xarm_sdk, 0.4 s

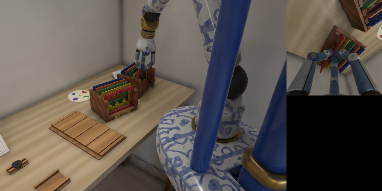R 513 67 936, 9 7 -99, 78 62 11, 4, tips 0 -12 147, 7 5 147, -8 5 147. Base. Camera -406 488 1386, 78 -36 -51, -40 -91 4
arm.set_servo_cartesian([512.9, 66.8, 936.4, 173.4, 0.0, 128.4])
arm.set_gripper_position(22)
arm.move_thumb(0.0, -11.6, 147.1)
arm.move_index(7.2, 5.2, 146.8)
arm.move_middle(-7.6, 5.1, 146.7)
base.move(0.0, 0.0, 0.0)

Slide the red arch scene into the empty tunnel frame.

arm.set_servo_cartesian([512.8, 67.8, 981.4, 163.5, 7.0, 127.3])
arm.set_gripper_position(179)
arm.move_thumb(0.0, -25.7, 146.4)
arm.move_index(21.1, 12.7, 145.9)
arm.move_middle(-20.5, 12.6, 145.9)
base.move(0.1, 0.1, 0.0)
